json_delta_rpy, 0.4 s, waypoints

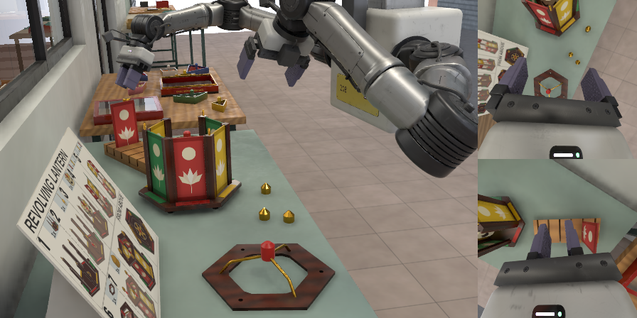R 620 -355 245, 48 28 -83, 50 -87 0, 27. L 402 194 350, 23 -54 -81, -97 -4 -24, 94. Base. Camera 768 1149 548, -28 -90 -35, -95 31 -3

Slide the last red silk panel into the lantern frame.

{"right": {"position": {"x": 11.9, "y": -76.3, "z": -14.8}, "rotation": {"roll": -0.3, "pitch": -0.1, "yaw": -6.4}}, "left": {"position": {"x": 0.2, "y": 0.0, "z": 0.0}}, "base": {"forward": 0.0, "left": -0.1, "turn_left": 0.0}}
